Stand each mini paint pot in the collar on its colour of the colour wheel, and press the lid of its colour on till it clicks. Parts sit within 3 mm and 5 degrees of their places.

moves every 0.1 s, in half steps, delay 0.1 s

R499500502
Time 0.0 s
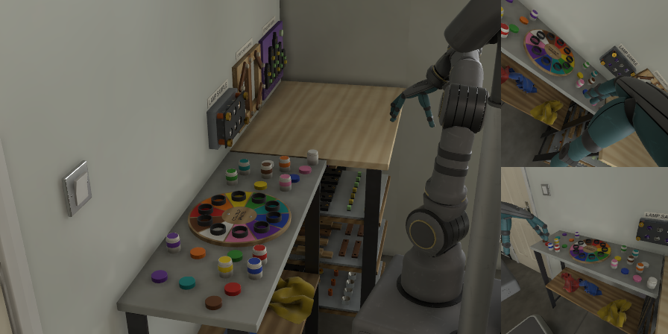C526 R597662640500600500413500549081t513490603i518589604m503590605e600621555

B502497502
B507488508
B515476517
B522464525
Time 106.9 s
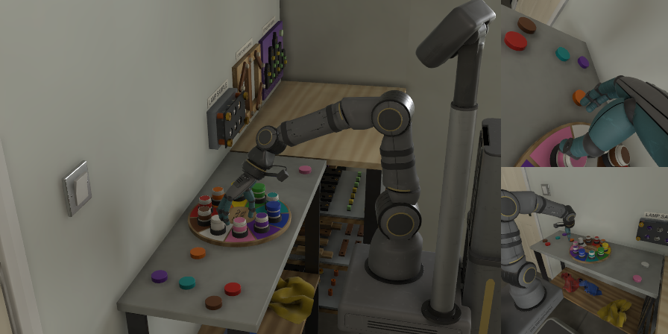C526 R484716615500600500409500458053t513507604i517573605m504572605e577643607

R469498378
R469500378
R471500376
R469502375
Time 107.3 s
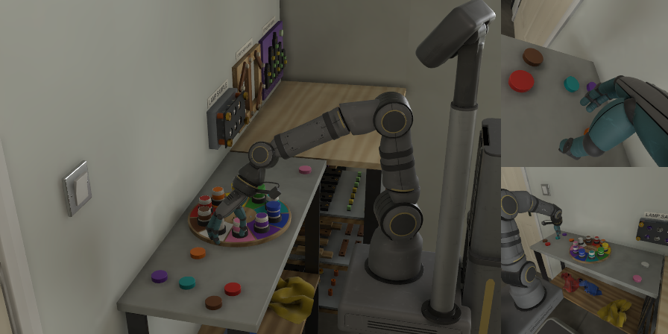C526 R479715593500600501409501458053t513507604i517573605m504572605e575643605

R471504376
R472514381
R474526390
R477540413
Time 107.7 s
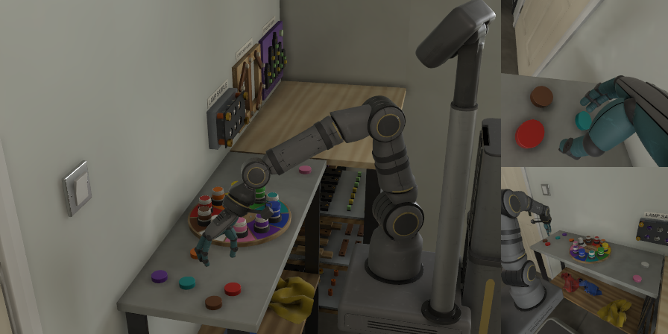C526 R473716571500600501409501458053t513507604i517573605m504572605e568644601

R485546437
R490542466
R496532485
R499520498
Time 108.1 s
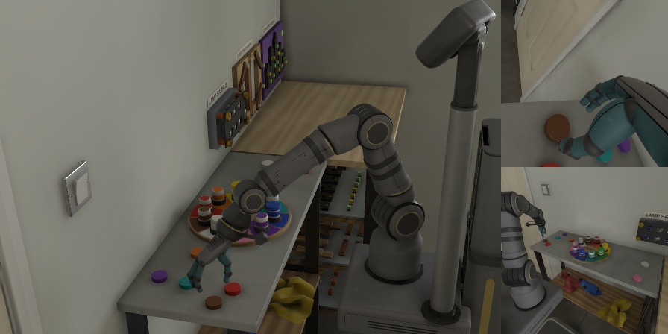C526 R470724558500600500409500458053t513507604i517573605m504572605e561647597

hold
hold
hold
R501518504
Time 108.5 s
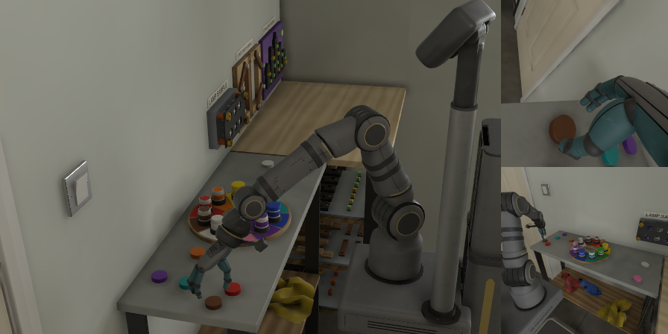C526 R470726558500600500409500458053t513507604i517573605m504572605e560647597

R501536504
R501546504
R500542503
R501528502
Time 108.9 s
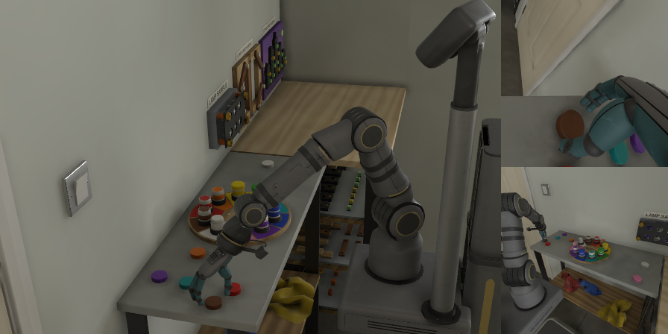C526 R470732558500600500409500458053t513507604i517573605m504572605e558648596

R501516502t500504500i500497500m500497500
R501506502t500510500i500491500m500492500
Rt500513500i500487500m500488500
Ri500489500m500488500
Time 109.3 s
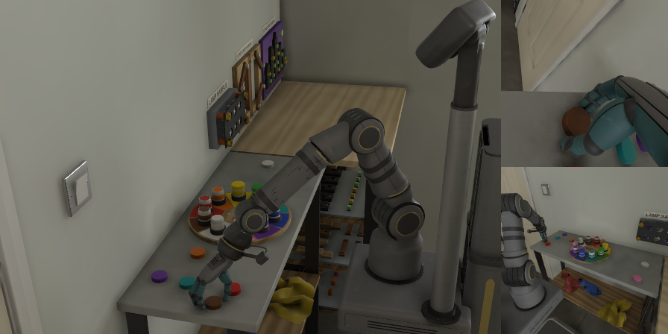C526 R470735558500600500409500458043t513512604i517567605m504569605e556649596

Rt501509499i500495499m500497499
R500488503t502523494i500486497m500496498
R501470504t504538485i499477493m500491497
R497444513500502500500t504538483i499475491m500488496
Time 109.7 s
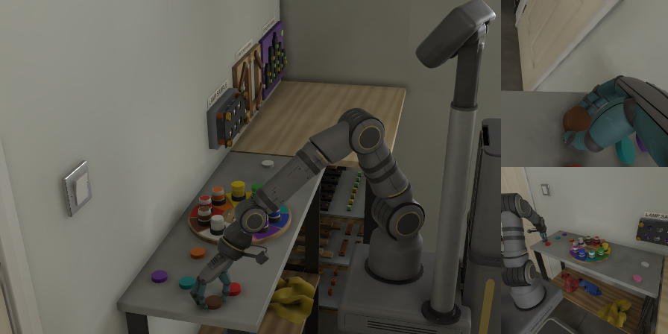C526 R470734558500600500409500458033t513518604i518563605m503564605e557649596

R498428525500504500500t504536484i499473491m500486496
R493424558500508500500t503528490i500478494m501488497
R490432586500510500500t503526491i500479494m501489497
R488450611500514500500t502525492i500481495m501490498
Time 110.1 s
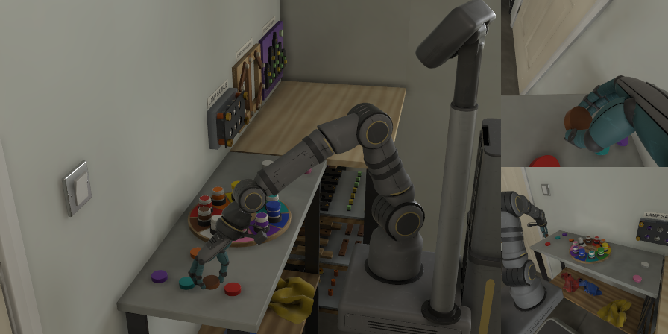C526 R470722564500600500408500461032t513519604i517563605m503563605e561646598

R487470622500514500500t502522493i500483496m501492498
R485486629500514500500t501520494i500485496
R485494632500516500500t501518495i500486497m501493498
R485498632502516499500
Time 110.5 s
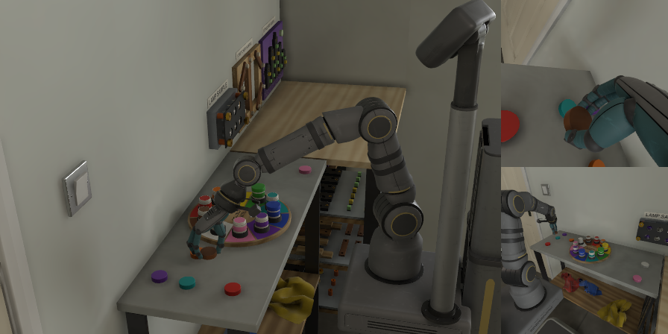C526 R467717585500600500405500469032t513518604i518563605m504564605e565645602

R486500631502516499500t502524493i499483496m500491498
R486500631500516500500
R485500629500516500500
R485500629500516500500t503527491i499482495m500491497
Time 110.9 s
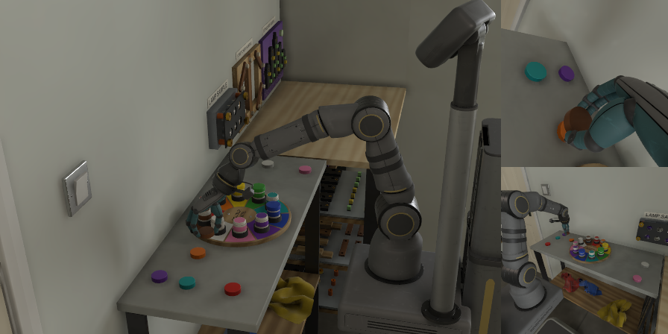C526 R465717608500600500402500478032t512518604i518562605m503563605e564645606

R485500629500516500500t503525492i500483496
R486502628500514500500t503528490i500481495m500490497e467516522
R487504622500514500500t504531489i500479494
R489506605501512502500t504532488i499478494m501489497
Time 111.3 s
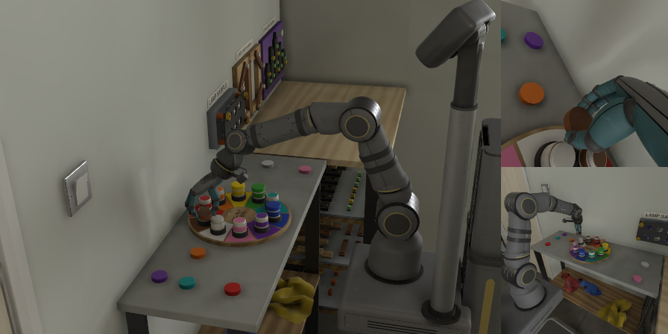C526 R462717631500600500401500487032t512518604i518562605m503563605e559648611

R490508586501510502500
R493512558501508502500t504531488i498480494
R496514532t503527491i498482495m501490498
R497512513t503520495i498488497m501493499
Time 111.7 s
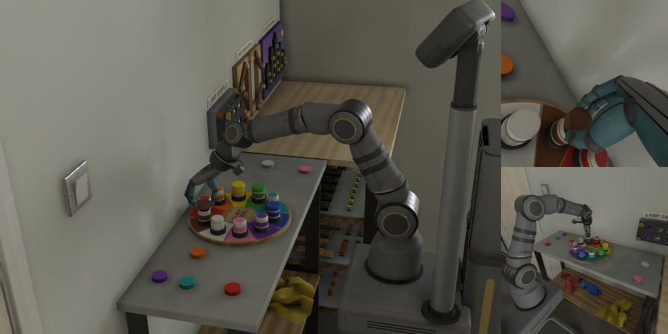C526 R461719645500600500400500493031t512519604i519561605m503563605e554651615

R499504506t503519495
Rt503518495i498489497m500494498
Rt502517496
Rt501518496i499488497
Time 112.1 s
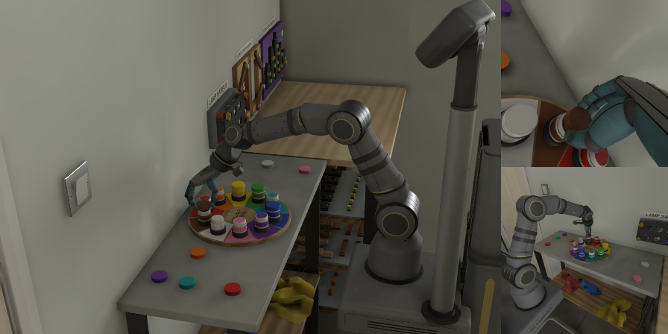C526 R460720646500600500400500494032t514518604i518562605m503563605e553651615

R500500500t501521494i499485496m501493498
R502500499499500498500t501523493m501493498
R502502496t502524493i499485496
R502504496t502525492i499484496m501492498
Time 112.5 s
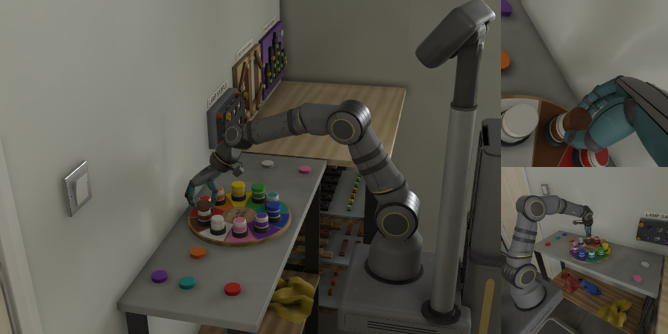C526 R461720646500600500400500494032t513518604i518562605m503563605e553651615

hold
R500506500
R501510502
R501514502
